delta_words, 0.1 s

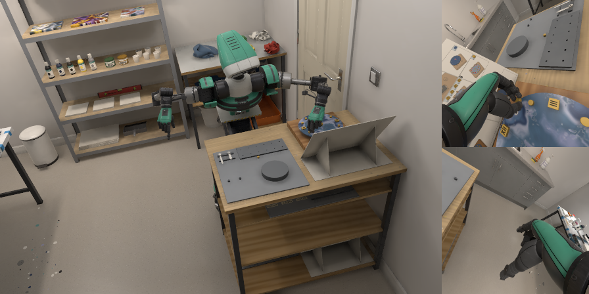R -408 1068 1648, 0 100 0, -14 0 -99, 70, tips 15 -12 123, 16 102 125, 6 44 74, -10 40 66, -22 39 60. L 373 1145 1648, 0 100 1, 55 -1 83, 5, tips 15 -35 124, 23 -55 125, 6 -56 125, -10 -43 56, -22 -42 51. Base. Camera 1246, -7 59 81, 99 12 0

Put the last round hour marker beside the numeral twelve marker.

R right 0 close 1t500500500i500503499m500500500r500500500l500500500 L right 28 down 7 near 6 tipaway 0 close 5t500492497i499504499m500505498r500501500l500500500 B500500500
